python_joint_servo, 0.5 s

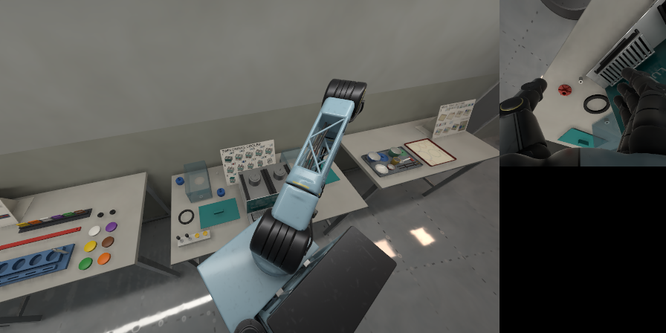R joints 68 62 -7 132 -20 -20 -65, 170 -410 120, 3 -9 -100, 97 24 1, 132, tips 0 -79 175, 30 76 178, 0 76 178, -30 76 178. Torso joints 753. Base. Camera 0 156 1158, 49 -39 -78, -62 -79 0
arm.servo_j([1.180, 1.077, -0.129, 2.297, -0.355, -0.343, -1.137])
arm.gripper.move(0.132)
arm.move_thumb(0.000, -0.079, 0.175)
arm.move_index(0.030, 0.076, 0.178)
arm.move_middle(0.000, 0.076, 0.178)
arm.move_ring(-0.030, 0.076, 0.178)
torso.move(0.753)
base.move(0.000, 0.000, 0.000)

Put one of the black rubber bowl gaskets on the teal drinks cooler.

arm.servo_j([1.291, 1.048, -0.062, 2.225, -0.119, -0.207, -0.864])
arm.move_index(0.030, 0.077, 0.178)
arm.move_middle(0.000, 0.077, 0.178)
